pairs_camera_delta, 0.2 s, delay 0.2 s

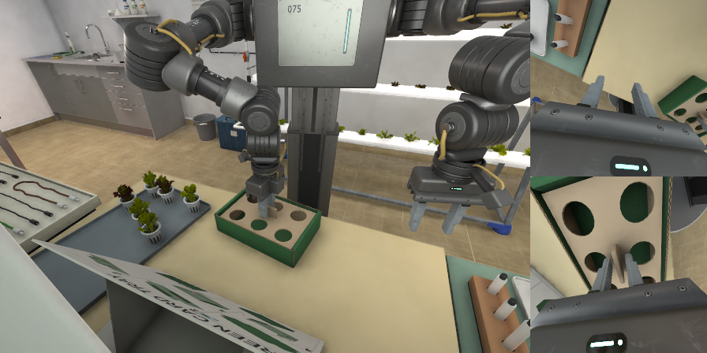R 6 90 688, 4 83 55, 55 -48 69, 24. L 323 95 491, 5 83 55, -98 -5 17, 50. Base. Camera 533, -4 -83 -55

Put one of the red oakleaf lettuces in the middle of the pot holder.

R: position x=+0 y=-11 z=-8 rotation rx=-0.1 ry=+0.0 rz=+0.1 grip=+6 | L: position x=+0 y=+0 z=+0 | base forward=+0 left=+0 turn_left=+0.0
